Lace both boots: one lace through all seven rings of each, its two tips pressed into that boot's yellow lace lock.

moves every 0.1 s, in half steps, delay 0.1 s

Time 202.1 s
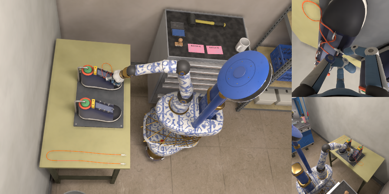C561 R514953516449584516483508402026t500528601i515509632m485508633e619865498

R496506501
R499502499t500500501
hold
Rt500500502
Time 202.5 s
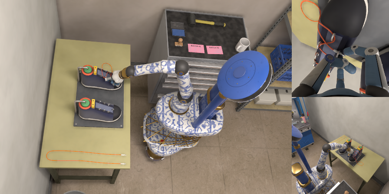C561 R513955516449584517482508402026t500528601i515509632m485508633e617865498

hold
Ri492495502m508496502
Ri492495500m509495500
Rt500500499i491494499m509495499
Rt500500498i489494495m511494495
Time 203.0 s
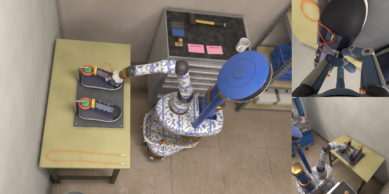C561 R513954516449584517482509402016t500528602i509505634m491505634e617865498

Ri489494495m511494494
Ri488495493m511494493
Rt500500501i489496494m511496493
Ri489497493
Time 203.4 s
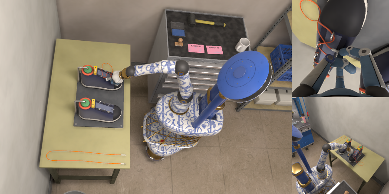C561 R513954516449584517482509402012t500528600i507502634m493501634e617865498

Rt500500502m512497493
hold
hold
R500500500
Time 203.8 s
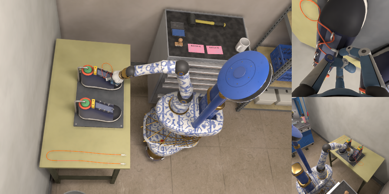C561 R513954516449584517482509402012t500528602i507501634m493501634e617865498

R499498493
R501494480
R506490465500498500500
R512490451503488492500
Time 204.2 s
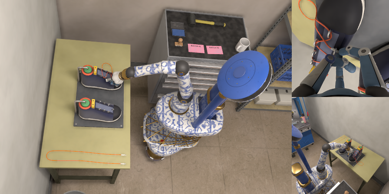C561 R513953513449584517482509402012t500528602i507500634m493500634e617865497

R520494441509474481500
R530508438514452468500
R539526439517432457500
R549540450516418453500
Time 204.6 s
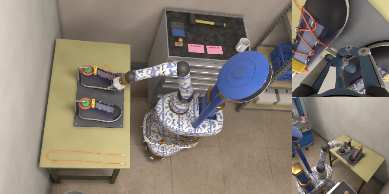C561 R519954500461591512511518402012t500529602i507500634m494500634e618865496

R556546457511412449500
R558550463502410452500
R557556467496412457500
R548558472493430466500
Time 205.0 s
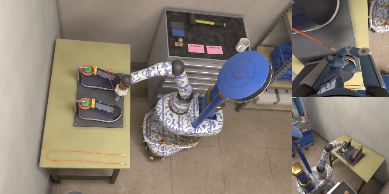C561 R531965490491600502573508433012t500528603i507500634m494500634e611868499

R533560480492452477500
R506552500495474488500
R481540520497490494500
R469528528
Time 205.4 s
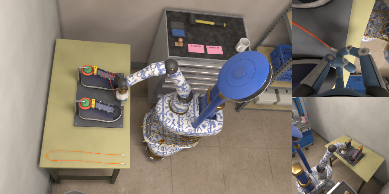C561 R536977488506600498591494459012t500529602i507500634m494500634e603873503

R466520528
R478512517
R491508508
R497504503
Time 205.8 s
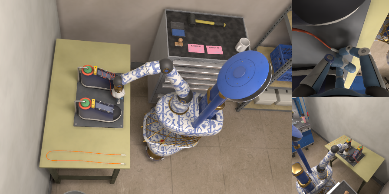C561 R531981493507600497591493459012t500528603i507500634m494500634e596878507

hold
hold
hold
Rt500500499i494499497m506499497
Rt500500501i499500500m501500500
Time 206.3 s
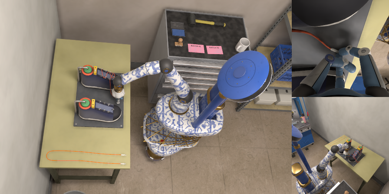C561 R530981493506600497591493459012t500529602i507500634m494500634e596878507

Rt500499501i501501500m499501500
R500498500t500498502i502501500m498501500
R500494500t500497501i502502500m498502500
R500486500500502500500t500495504i502502500m498502500
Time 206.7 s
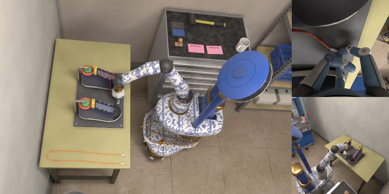C561 R530981493506600497591493459013t500528603i509500634m492500634e596878507

R500476500501508501500t500481516i505505499m495505499
R500472500501518501500t500467523i509508499m491508499
R499476501503538500500t500471520i506507499m494506499
R497484503504560502500t500477513i503504500
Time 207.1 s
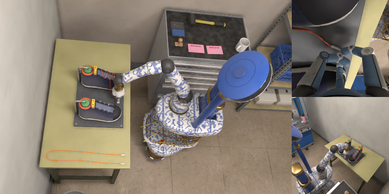C561 R530977493505600498588494453008t500510618i513505633m488505633e598876506

R496492501504576502500t500486507i500501500
R496498501504586502500t500490504
R494500503504588502500
R496498501506588503500
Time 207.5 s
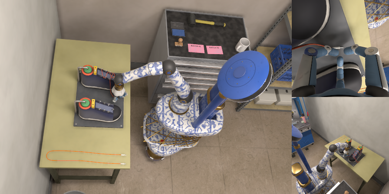C561 R529975493503600498551497414017t500485632i516509633m485508633e599875502

R496498501504590502500
R496500501503590503500
R494500503503590503500
R496498501501590504500
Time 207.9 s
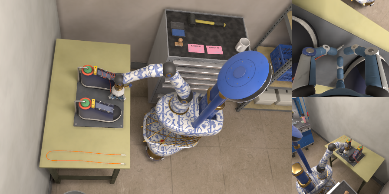C561 R528974494500600500485500401019t500483632i516509633m485508633e600874498

R496498501501590504500
R496498501501590504500
R494498503500590506500
R496498504500588506500
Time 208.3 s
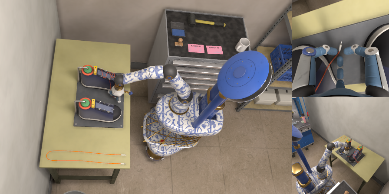C561 R527974494498600501426499433019t500483632i516509633m485508633e600873494

R496498501500588506500
R496500501498588507500
R496500501497586506500
R497498503497578506500
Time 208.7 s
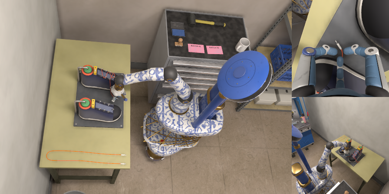C561 R526974494494600503400494494019t500483632i516509633m485508633e601873489

R496500501498558504500
R499500501497538503500
R500500500499518501500
hold
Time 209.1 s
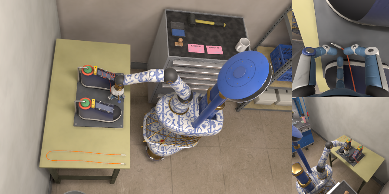C561 R525974495493600503408492539019t500483632i516509633m485508633e601873487

hold
hold
Rt500508508
Rt500513502
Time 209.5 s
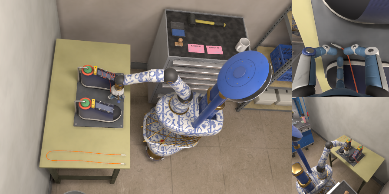C561 R525974495492600503409492541019t500483632i516509633m485508633e601873487

Rt500520492
Rt500522486
Rt500521484
Rt500518483
